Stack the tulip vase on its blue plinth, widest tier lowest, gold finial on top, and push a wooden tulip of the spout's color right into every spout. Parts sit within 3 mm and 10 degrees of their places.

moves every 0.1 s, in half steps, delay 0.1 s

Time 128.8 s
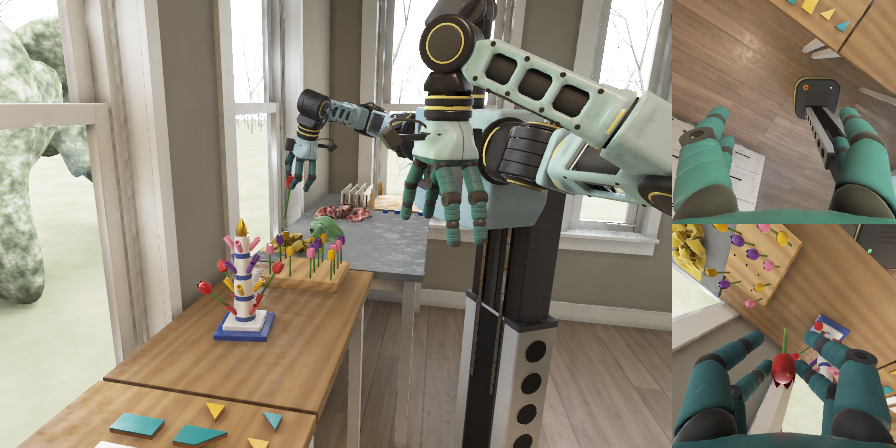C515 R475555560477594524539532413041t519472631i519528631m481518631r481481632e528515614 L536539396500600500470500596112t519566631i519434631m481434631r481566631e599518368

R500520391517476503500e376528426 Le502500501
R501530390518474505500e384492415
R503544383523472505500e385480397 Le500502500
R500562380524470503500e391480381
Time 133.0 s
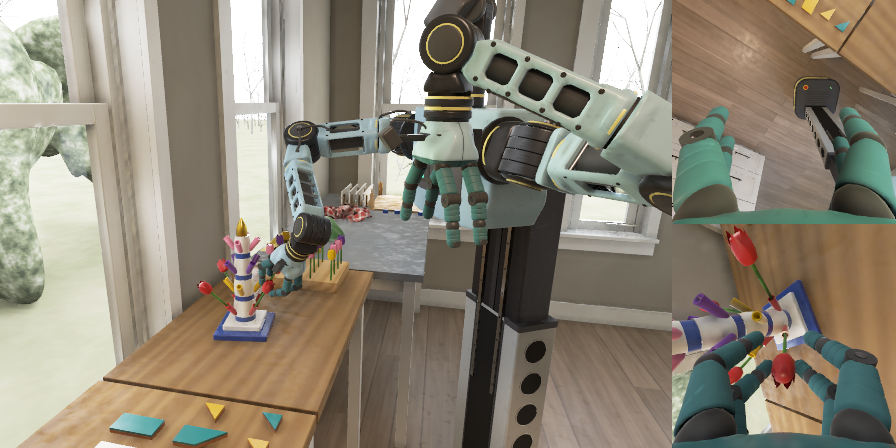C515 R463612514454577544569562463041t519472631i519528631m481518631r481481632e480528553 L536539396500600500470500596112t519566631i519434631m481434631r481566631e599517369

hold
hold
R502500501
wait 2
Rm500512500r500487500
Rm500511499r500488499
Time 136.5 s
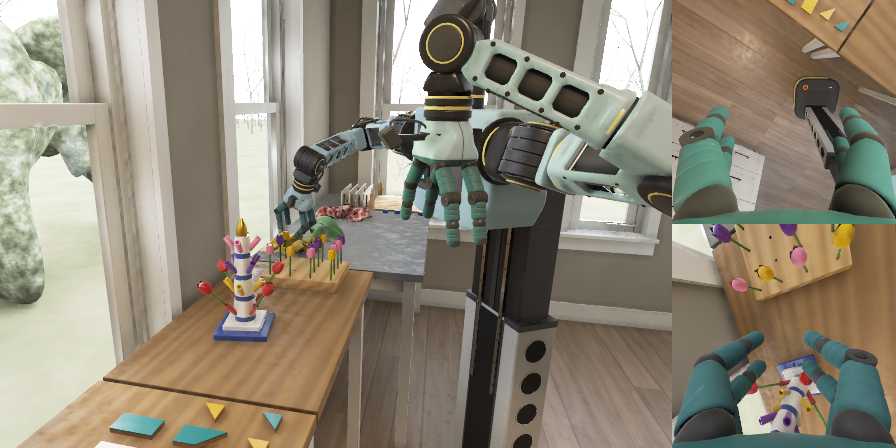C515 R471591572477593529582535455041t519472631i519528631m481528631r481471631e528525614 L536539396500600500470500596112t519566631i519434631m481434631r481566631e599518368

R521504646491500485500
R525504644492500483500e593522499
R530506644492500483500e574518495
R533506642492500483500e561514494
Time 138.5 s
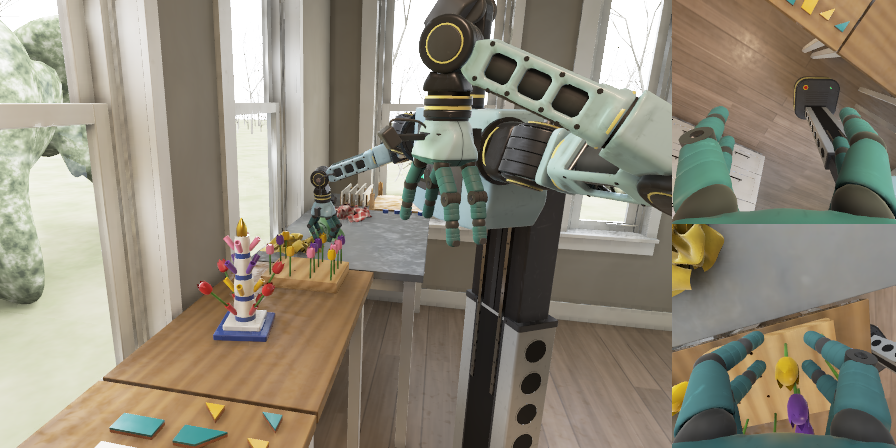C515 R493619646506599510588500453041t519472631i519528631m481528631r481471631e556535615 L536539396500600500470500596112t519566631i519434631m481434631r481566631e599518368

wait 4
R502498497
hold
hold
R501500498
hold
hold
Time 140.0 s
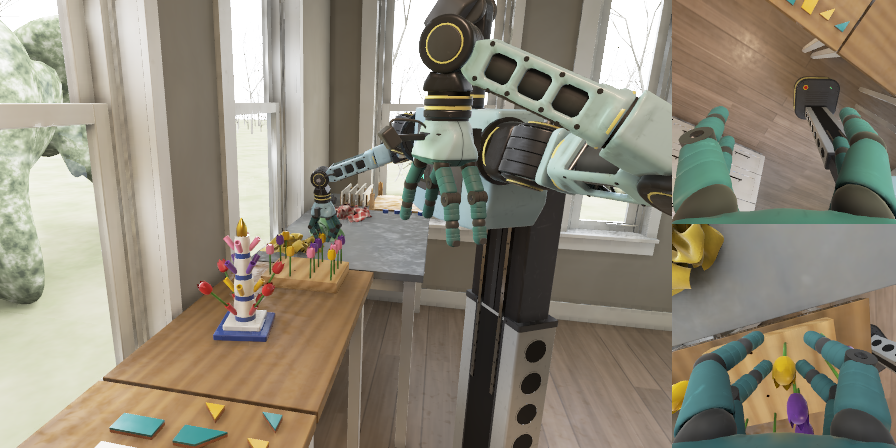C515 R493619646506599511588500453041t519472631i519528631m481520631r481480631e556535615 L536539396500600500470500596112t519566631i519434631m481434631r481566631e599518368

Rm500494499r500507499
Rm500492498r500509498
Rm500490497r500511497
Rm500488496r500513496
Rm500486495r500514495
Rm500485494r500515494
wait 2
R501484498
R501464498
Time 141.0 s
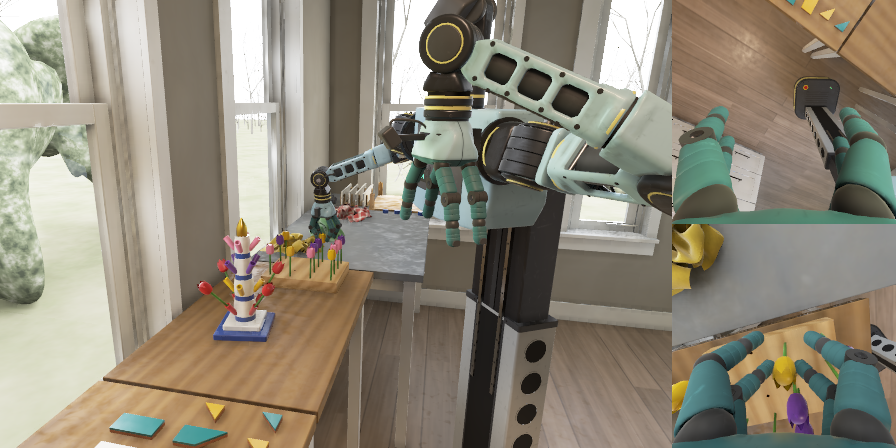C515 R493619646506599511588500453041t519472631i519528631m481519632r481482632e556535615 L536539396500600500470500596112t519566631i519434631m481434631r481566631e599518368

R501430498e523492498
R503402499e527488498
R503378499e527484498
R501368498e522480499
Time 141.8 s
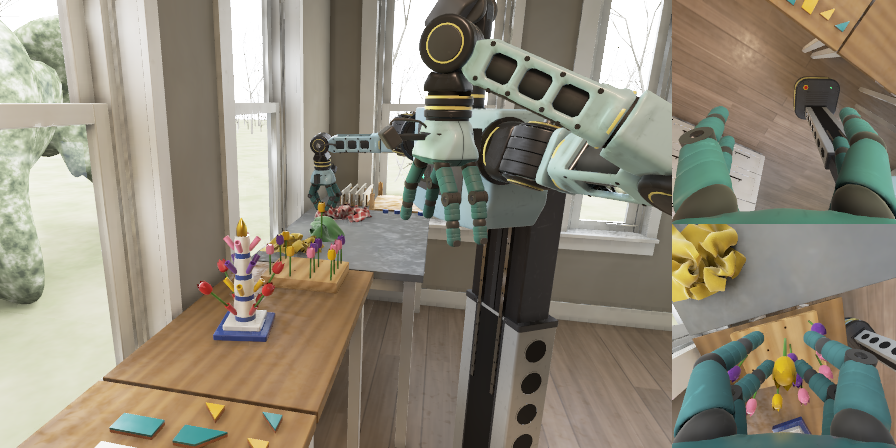C515 R492588644505599510588500453041t519472631i519528631m481519631r481482631e562531615 L536539396500600500470500596112t519566631i519434631m481434631r481566631e599517368

R426432411474498500500
R418446401471498501500
R416458393469498500500e422494503
R416468390468498501500
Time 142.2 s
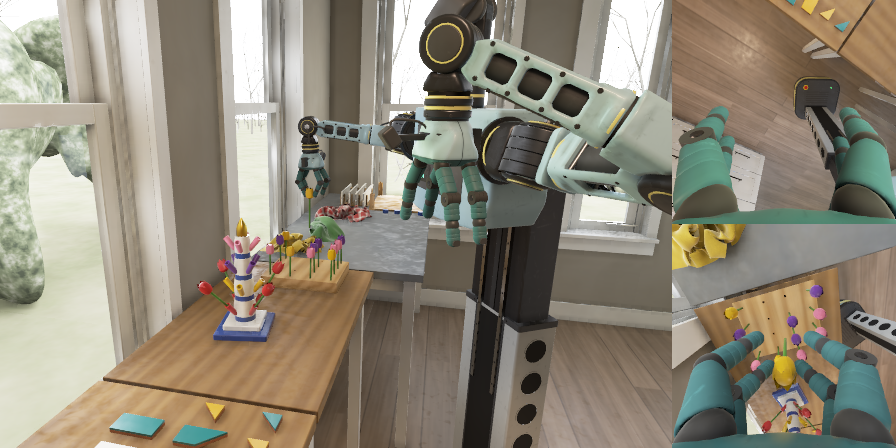C515 R481575631505600497589494454041t519472631i519528631m481519631r481482631e552528616 L536539396500600500470500596112t519566631i519434631m481434631r481566631e599517368

R417478388468498501500
R418488387468498501500
R422500384470498502500
R424510384469498504500
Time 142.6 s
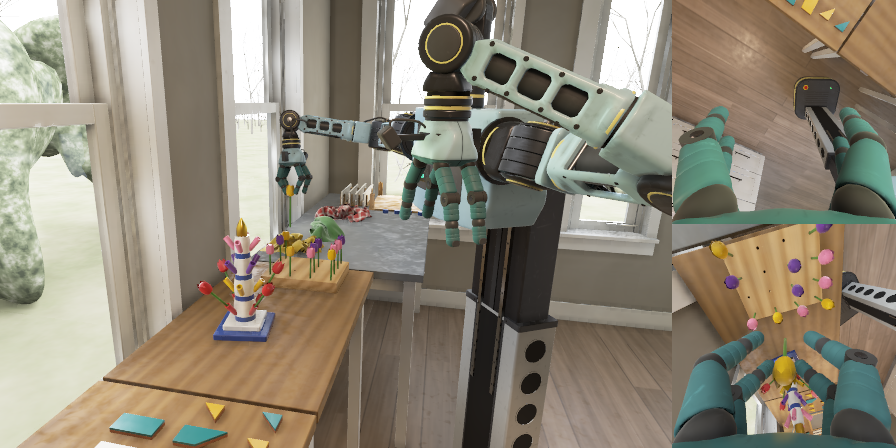C515 R466571612505598480589486457041t519472631i519528631m481519631r481482631e539526616 L536539396500600500470500596112t519566631i519434631m481434631r481566631e599518368

R430522382469498504500
R435534381467498503500
R445548385469500504500
R453562390469500504500
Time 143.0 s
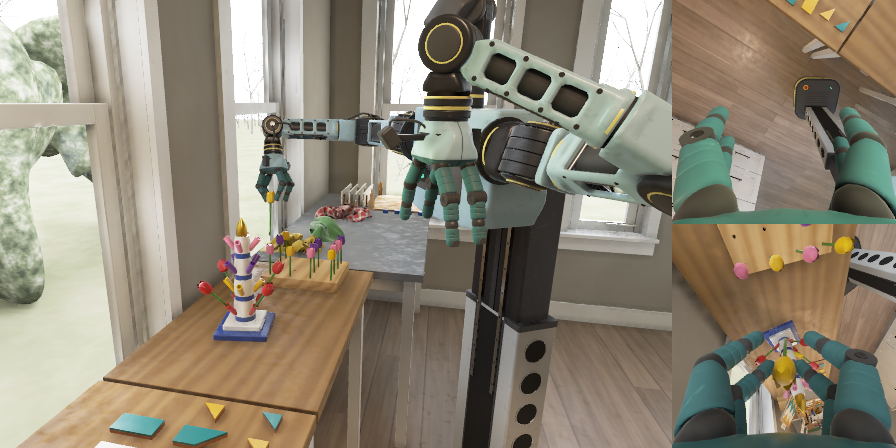C515 R454574591505593463590480462041t519472631i519528631m481519631r481482631e527523613 L536539396500600500470500596112t519566631i519434631m481434631r481566631e599518368

R467568403475500503500
R479568418482500503500
R488560436489500502500
R495550452493502503500
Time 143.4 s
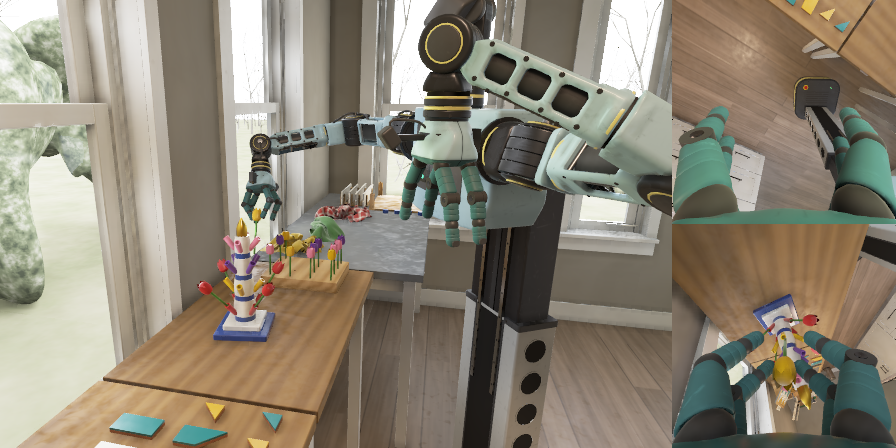C515 R447585574505587450591475466041t519472631i519528631m481519631r481482631e518522610 L536539396500600500470500596112t519566631i519434631m481434631r481566631e599518368

R499532471
R501520484
hold
hold
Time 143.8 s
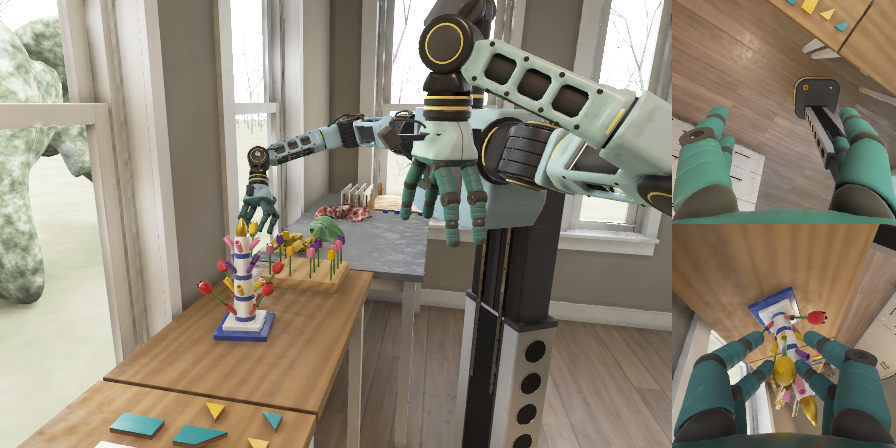C515 R446592567504585448591475466041t519472631i519528631m481519631r481482631e516523608 L536539396500600500470500596112t519566631i519434631m481434631r481566631e599518368

hold
hold
R503498499
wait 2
R501500498499500502500
R500502496501502503500
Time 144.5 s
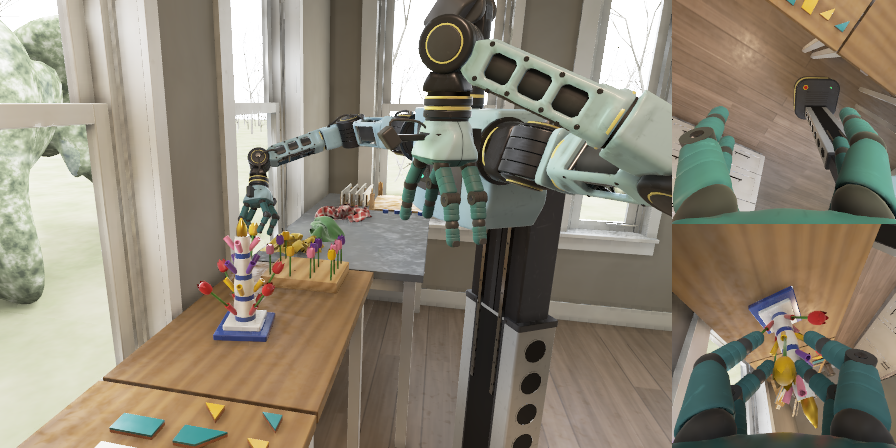C515 R446593567504585448591475466041t519472631i519528631m481519631r481482631e516523608 L536539396500600500470500596112t519566631i519434631m481434631r481566631e599518368

R499508490
R500514486
R501522479
R501528477499500502500
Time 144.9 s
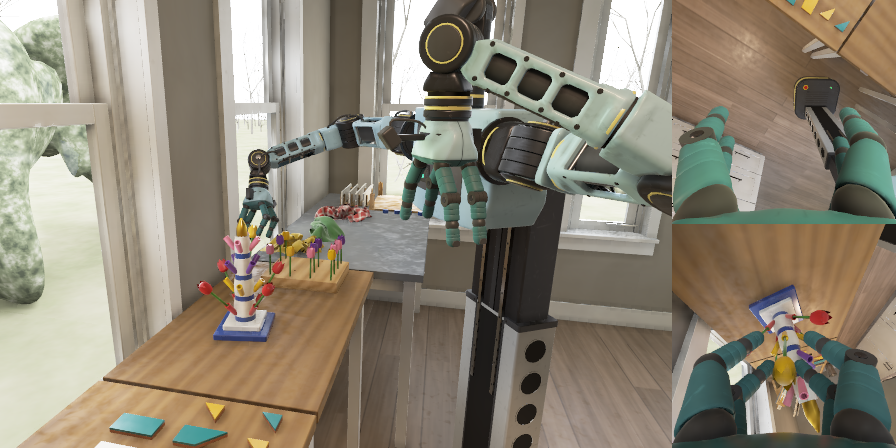C515 R445594565502585448591476465041t519472631i519528631m481519631r481482631e515523608 L536539396500600500470500596112t519566631i519434631m481434631r481566631e599518368

R502528478
R501524479
R502518485
R504512490
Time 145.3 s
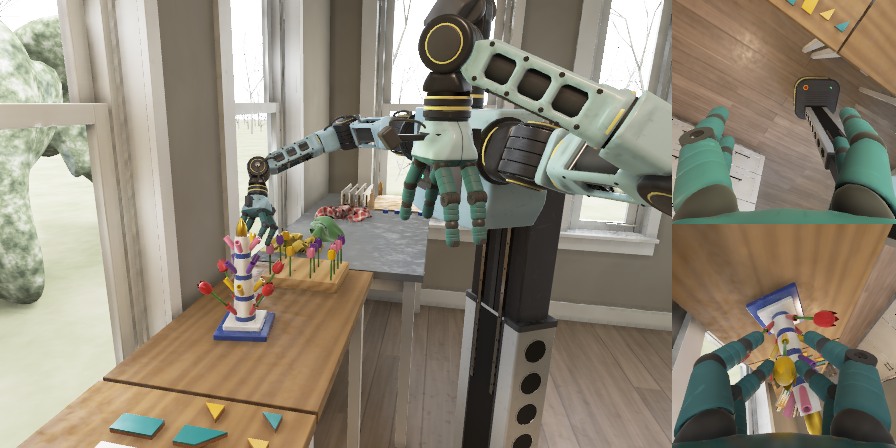C515 R445599561502585447591476465041t519472631i519528631m481519631r481482631e513523607 L536539396500600500470500596112t519566631i519434631m481434631r481566631e599518368

R502506494
hold
hold
hold
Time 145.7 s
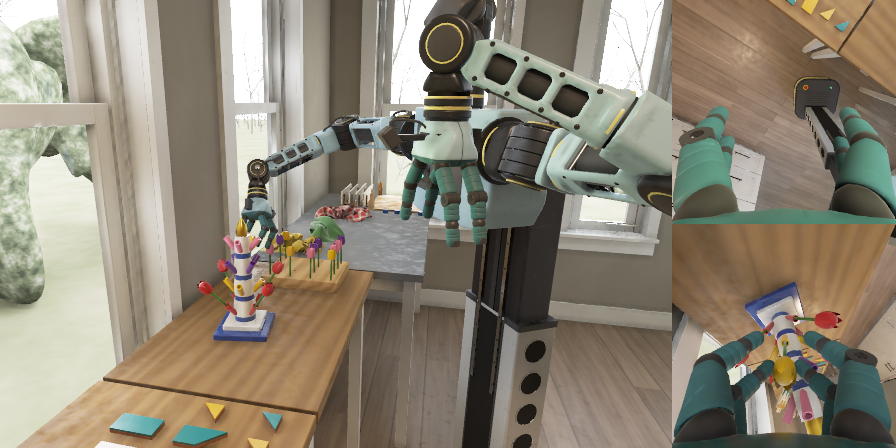C515 R445601560502585447591476465041t519472631i519528631m481519631r481482631e512524607 L536539396500600500470500596112t519566631i519434631m481434631r481566631e599518368

hold
Rm500513500r500488500
Rm500512500
Rm500512499r500489499
Rm500507499r500491499
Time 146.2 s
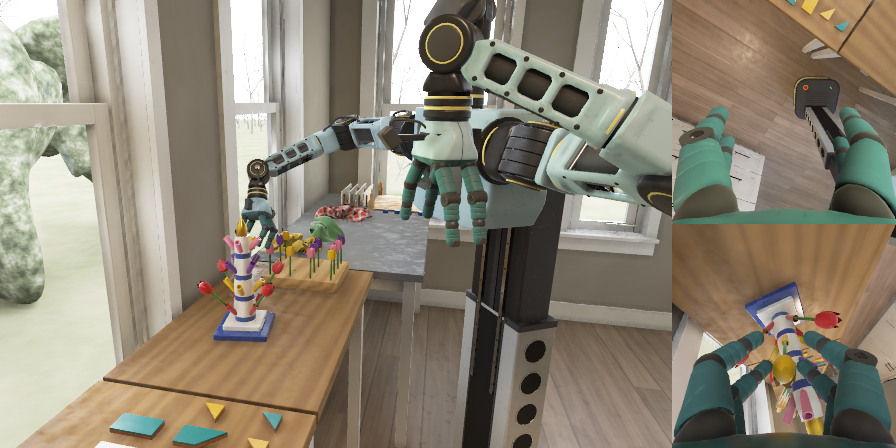C515 R445600560502585447591476465041t519472631i519528631m481525631r481476631e512524606 L536539396500600500470500596112t519566631i519434631m481434631r481566631e599518368

Rm500501500r500498500
Rm500498500
Rr500502500
hold
hold
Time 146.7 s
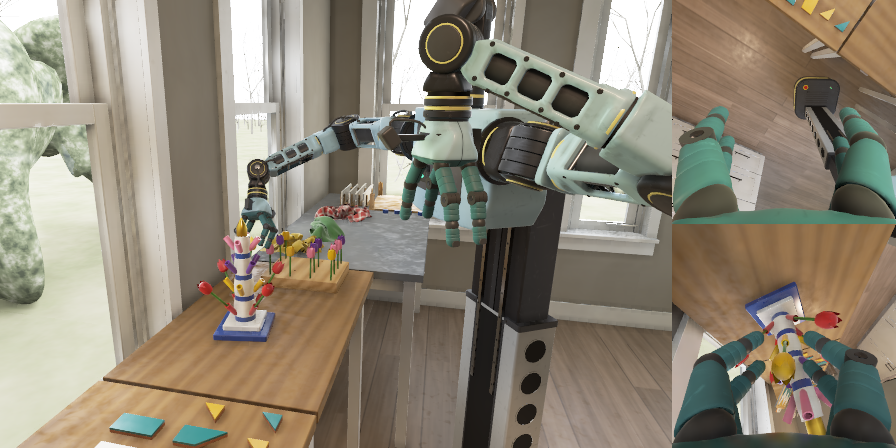C515 R445600560502585447591476465041t519472631i519528631m481529631r481471631e512524606 L536539396500600500470500596112t519566631i519434631m481434631r481566631e599518368

R504488509r500501500
R503474521
R506454539
R507440556501502498500
R514442582506508499500
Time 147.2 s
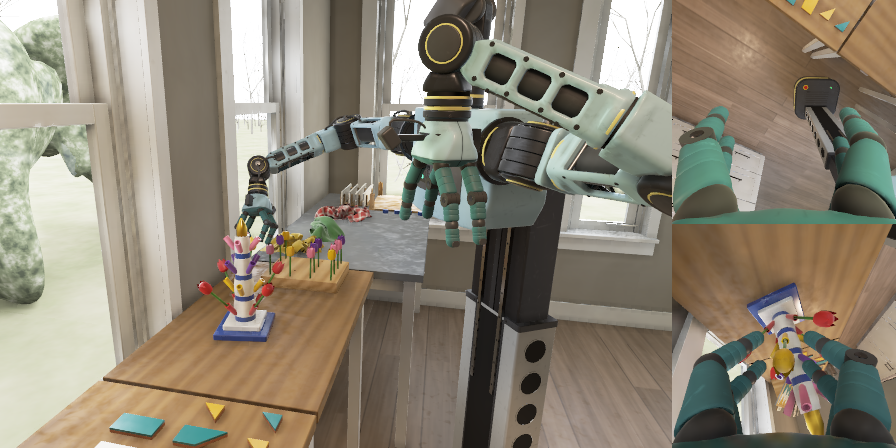C515 R445597563502585447591477465041t519472631i519528631m481529631r481472631e514523608 L536539396500600500470500596112t519566631i519434631m481434631r481566631e599518368

R520452603509516496500
R527470621516526494500
R531482631520534491500
R532494636521540492500e555512518 Le499500497
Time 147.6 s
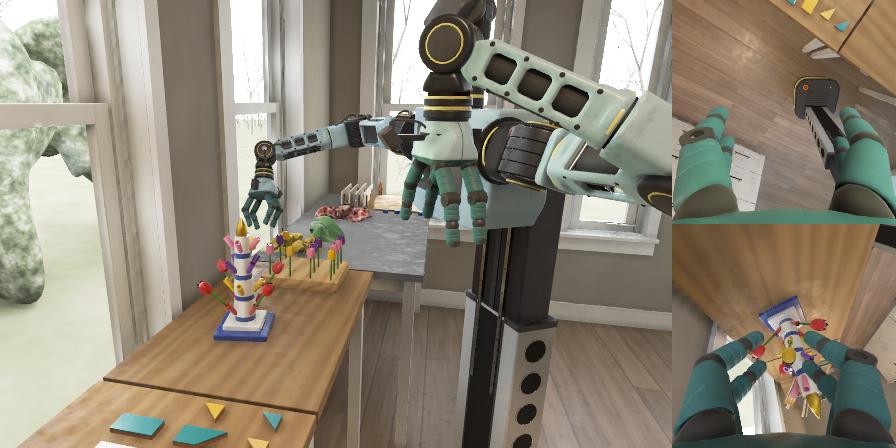C515 R448588579499587451587477457041t519472631i519528631m481529631r481472631e523523612 L536539396500600500470500596112t519566631i519434631m481434631r481566631e599518368

R531502638522542495500
R532510636522542495500
R532516636523544498500
R533522635523544498500
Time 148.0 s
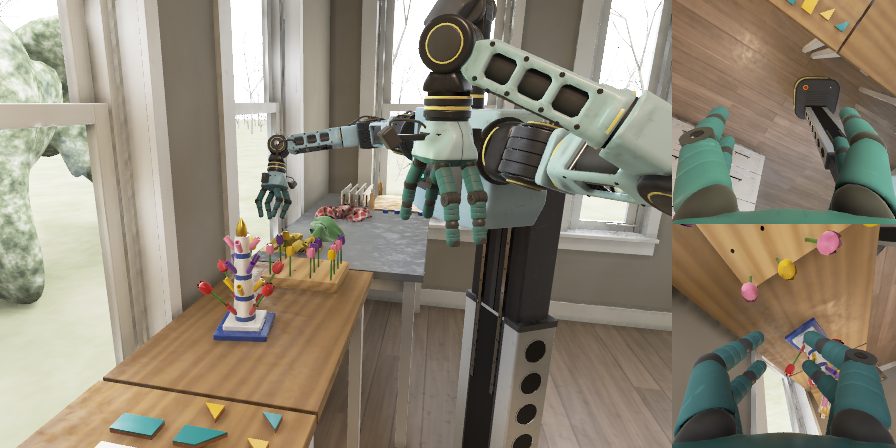C515 R452588603492593463573481435041t519472631i519528631m481529631r481472631e532525615 L536539396500600500470500596112t519566631i519434631m481434631r481566631e599518368

R532526633521544501500
R532534633519546503500e524510503
R531542631519546503500
R530554625518544505500
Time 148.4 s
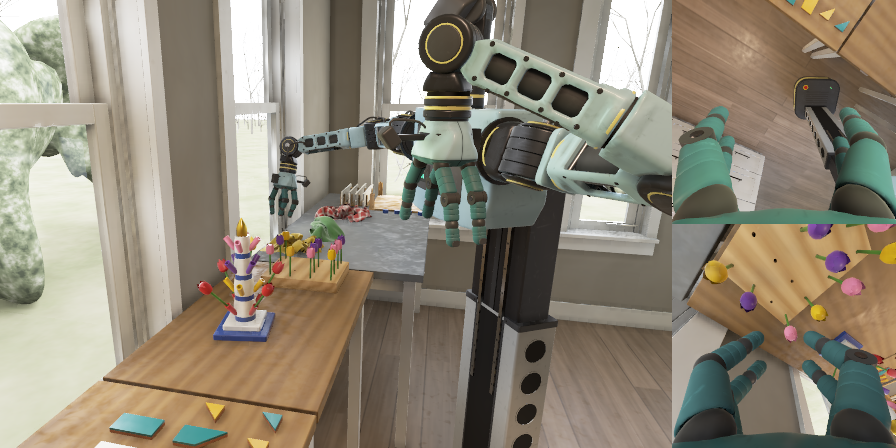C515 R457593626484596477554489417041t519472631i519528631m481529631r481472631e537525616 L536539396500600500470500596112t519566631i519434631m481434631r481566631e599518368

R526566616516540505500
R520580588511528505500
R514588561508518505500
R507586533
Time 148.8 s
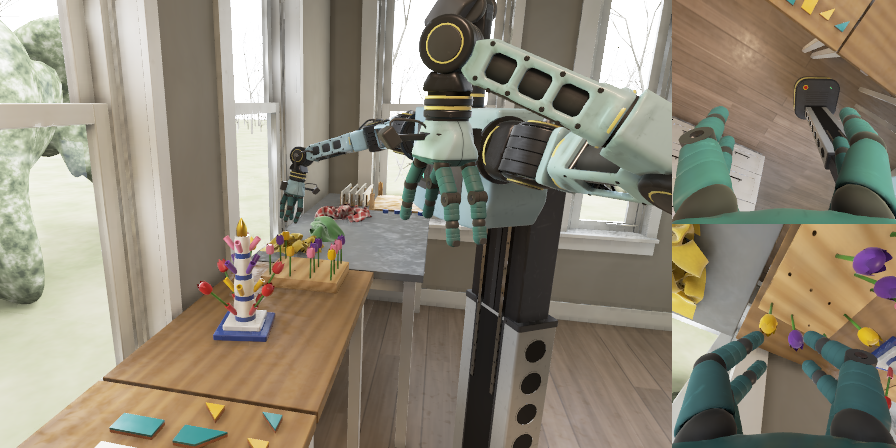C515 R461604646478597489533497406041t519472631i519528631m481529631r481472631e536526615 L536539396500600500470500596112t519566631i519434631m481434631r481566631e599517368

R504578517
R503560507504502500500
R502542504
R502524501
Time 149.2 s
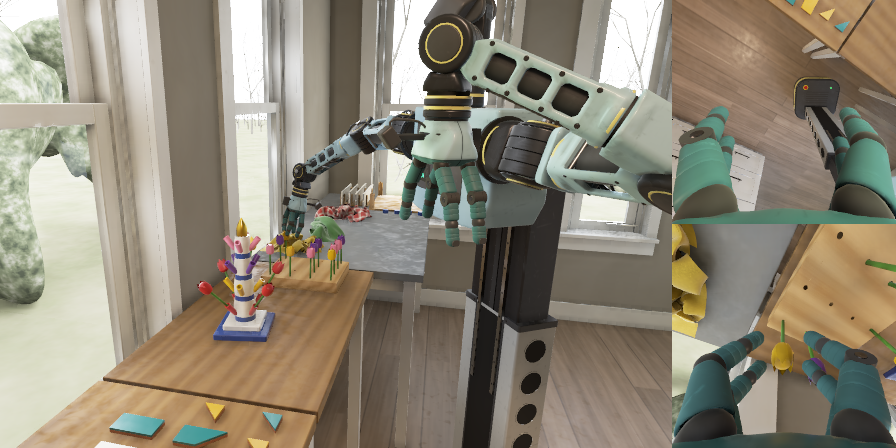C515 R462618650477597492530499405041t519472631i519528631m481529631r481472631e527526613 L536539396500600500470500596112t519566631i519434631m481434631r481566631e599517368

hold
hold
R503500499
hold
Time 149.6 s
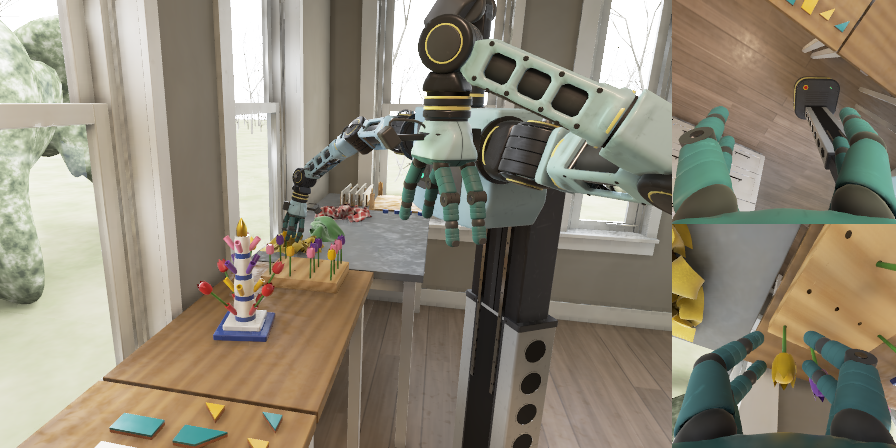C515 R462621651477597493530500404041t519472631i519528631m481529631r481472631e523526612 L536539396500600500471500596112t519566631i519434631m481434631r481566631e599517368

hold
R503498499
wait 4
R503496499
hold
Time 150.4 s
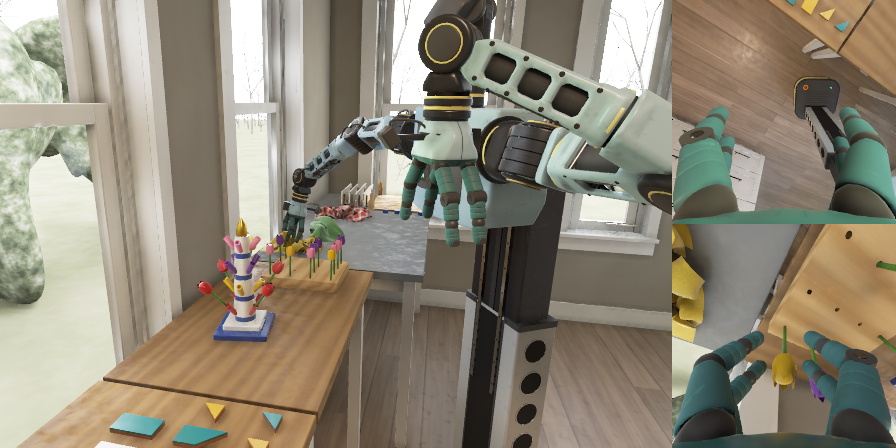C515 R462621651477597493530500404041t519472631i519528631m481529631r481472631e523526612 L536539396500600500470500596112t519566631i519434631m481434631r481566631e599517368

hold
hold
R503498499m500492500r500509500
Rm500488500r500512500
Rr500510500
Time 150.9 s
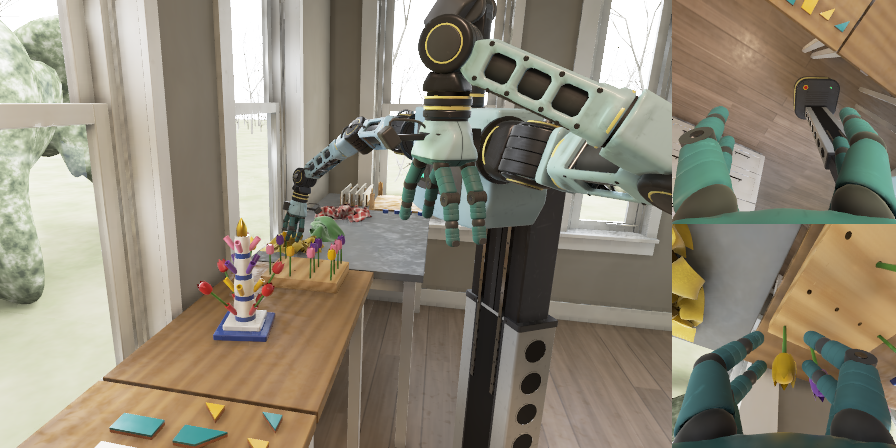C515 R462621651477597493530500404041t519472631i519528631m481528631r481473631e523526612 L536539396500600500470500596112t519566631i519434631m481434631r481566631e599517368

hold
Rm500495500r500504500
Rm500492499r500506499
Rm500490499r500509499
Rm500488498r500511498
Rm500487496r500513496
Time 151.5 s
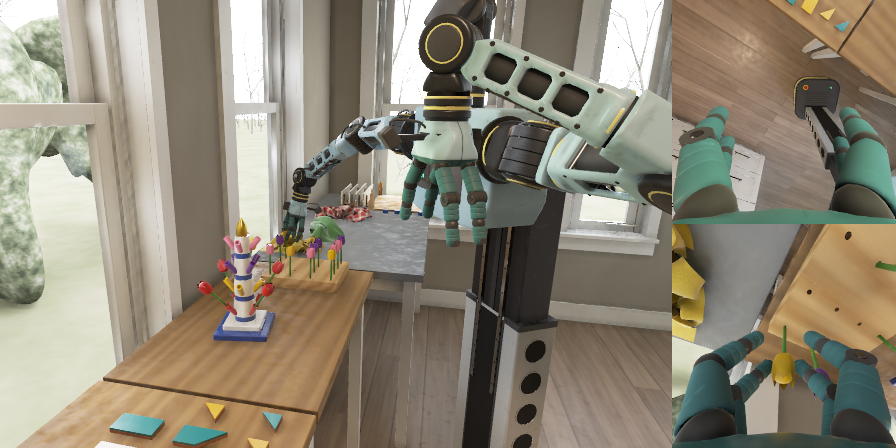C515 R462621651477597493530500404041t519472631i519528631m481518632r481481632e523526612 L536539396500600500470500596112t519566631i519434631m481434631r481566631e599517368

Rm500486495r500515495
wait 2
R503486499
R504466498
R502432497e555494521
R503400499e564490522
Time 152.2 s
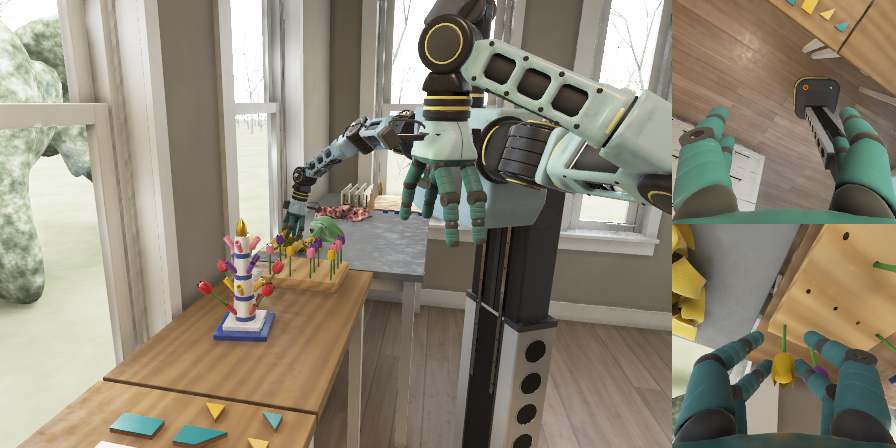C515 R462619651477597493530500404041t519472631i519528631m481518632r481481632e526526613 L536539396500600500470500596112t519566631i519434631m481434631r481566631e599517368

R504374498
R506364494
R509364475503498499500
R514372452504494498500
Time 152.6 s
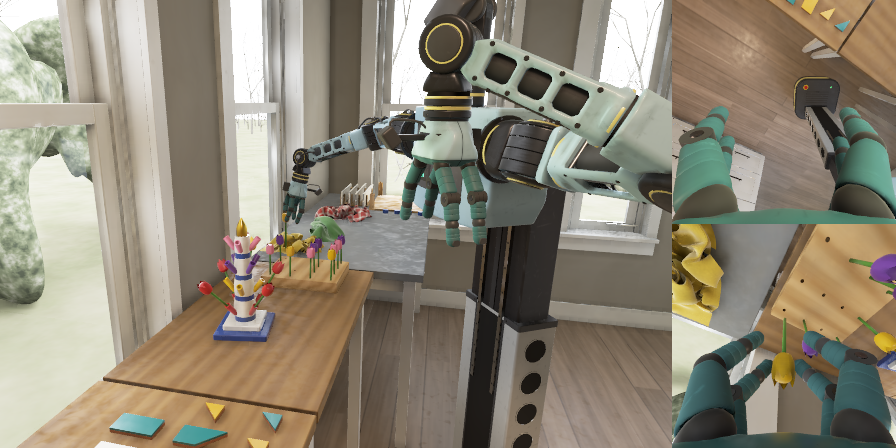C515 R462600650477597493530500404041t519472631i519528631m481518632r481481632e538524616 L536539396500600500470500596112t519566631i519434631m481434631r481566631e599517368

R519386425508488498500
R521402402511482498500e563490502
R525420386514478497500e555494499
R523434373515476495500e542496498
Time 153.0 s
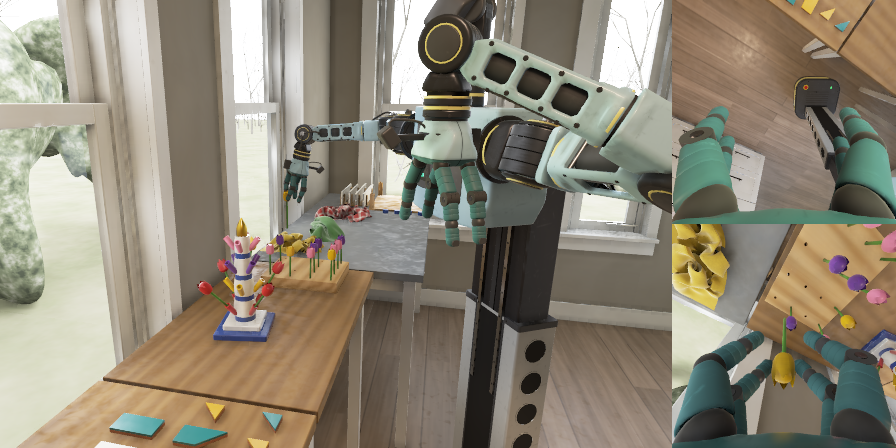C515 R465580640478597497534505406041t519472631i519528631m481518632r481481632e549521617 L536539396501600500470500596112t519566631i519434631m481434631r481566631e599517368

R523448366516474494500e526494500
R519458361516474494500e511494498
R518466360515474491500
R517470357515474491500
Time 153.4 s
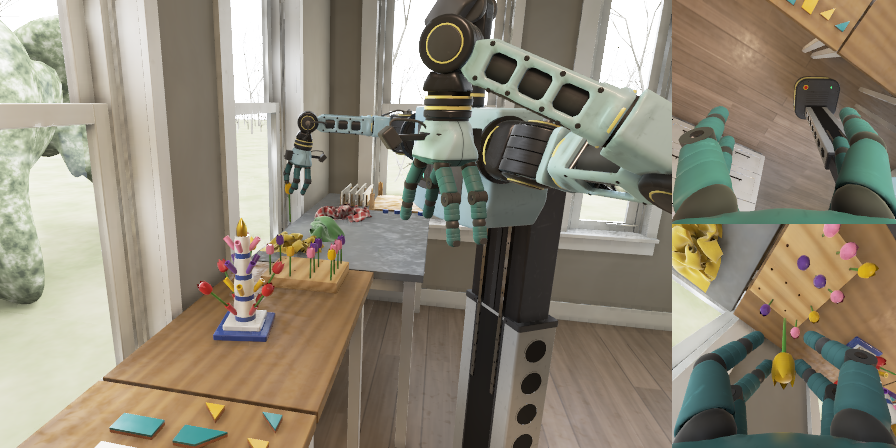C515 R469570618480598505547514413041t519472631i519528631m481518632r481481632e556521617 L536539396500600500470500596112t519566631i519434631m481434631r481566631e599517368

R515476356515472491500
R512480354514472490500
R509484354514472490500e416500499
R505488354514474490500
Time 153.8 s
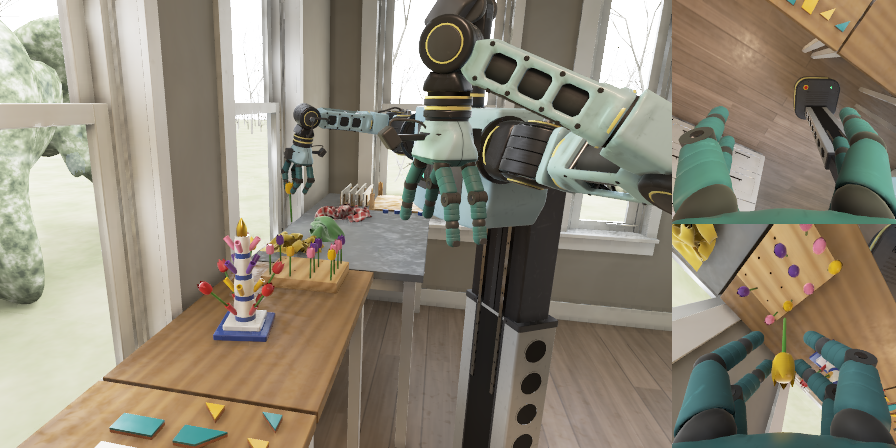C515 R471565595483598512561520423041t519472631i519528631m481518632r481481632e550519617 L536539396500600500470500596112t519566631i519434631m481434631r481566631e599517368

R502490355514474490500
R500494354515474488500
R496496353515472488500
R493498354515474488500e342502431 Le502500501
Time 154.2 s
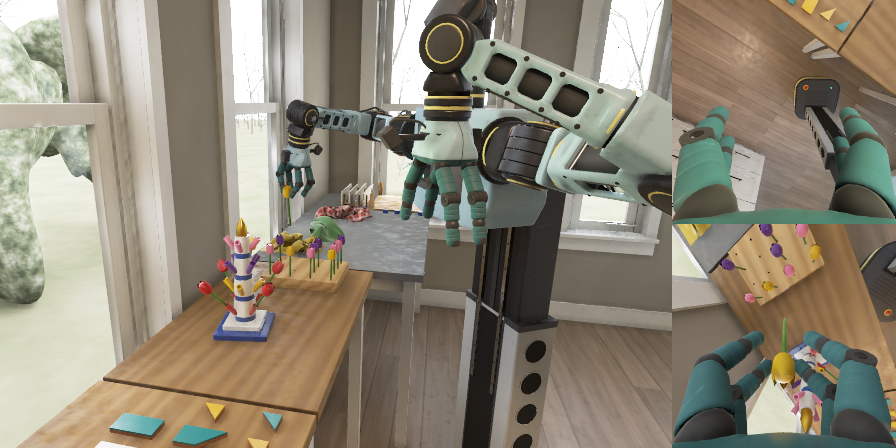C515 R471563570486597519572523435041t519472631i519528631m481518632r481481632e531519614 L536539396500600500470500596112t519566631i519434631m481434631r481566631e599517368

R489498356515474488500
R485500358515474488500
R481502358513474487500e373482379
R475506359513474487500e389464368
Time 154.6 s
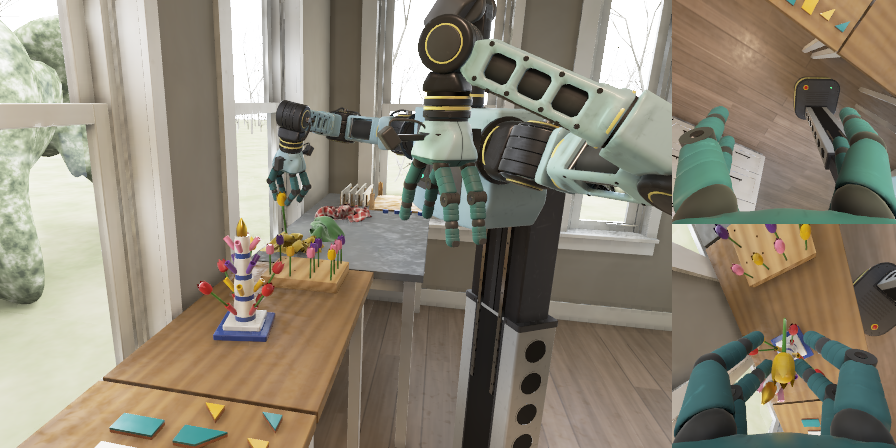C515 R469563545489596527583523450041t519472631i519528631m481518632r481481632e504520600 L536539396500600500471500596112t519566631i519434631m481434631r481566631e599517368

R469508362513476487500e408450361
R464512366513476487500e428438353
R455518370513476487500e446438345
R444522375513474487500e462456343
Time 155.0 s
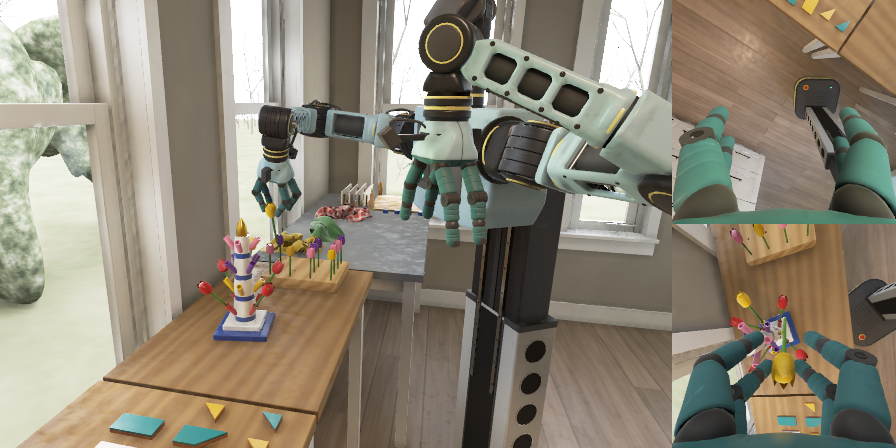C515 R464564521494594534591519464041t519472631i519528631m481518632r481481632e487512576 L536539396500600500470500596112t519566631i519434631m481434631r481566631e599517369

R432532386510476488500e474486346
R424544400509478489500
R422560432506482490500
R427572466504486493500
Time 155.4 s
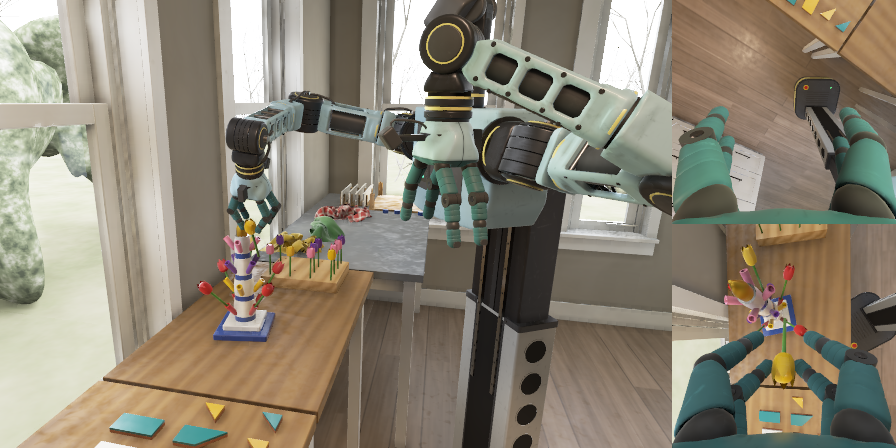C515 R453569501497591542597513478041t519472631i519528631m481518632r481481632e481508549 L536539395500600500470500596112t519566631i519434631m481434631r481566631e599517368

R446578504502490497500
R464574527500492500500
R482560536
R493542533
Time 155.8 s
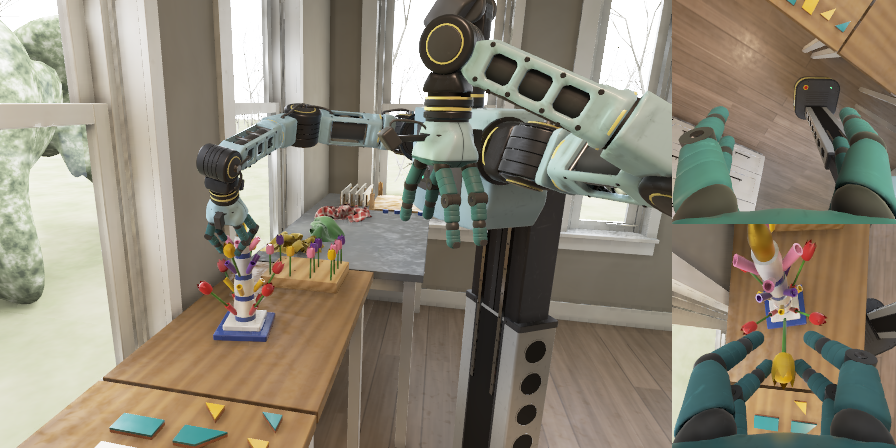C515 R443582497498589545598510485041t519472631i519528631m481518632r481481632e481516538 L536539395500600500471500596112t519566631i519434631m481434631r481566631e599517369

R501526522
R501512513
hold
hold
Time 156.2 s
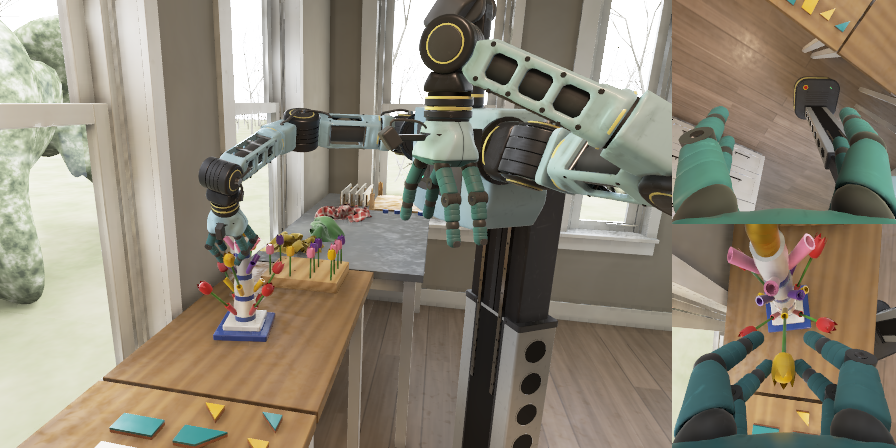C515 R442588501497590544599510486041t519472631i519528631m481518632r481481632e480518541 L536539396500600500470500596112t519566631i519434631m481434631r481566631e599517369

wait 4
R501500503
R501500506
hold
R501500506
